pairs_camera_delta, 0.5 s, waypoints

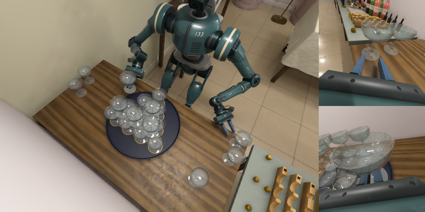R -187 -120 964, -35 93 -14, -93 -33 15, 10. L 434 161 967, 40 91 -10, -90 36 -25, 38. Base. Camera 937, 3 -51 -86

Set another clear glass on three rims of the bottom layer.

R: position x=+59 y=+57 z=-50 rotation rx=+0.5 ry=-9.9 rz=-16.9 grip=-4 | base forward=+0 left=+0 turn_left=+0.0
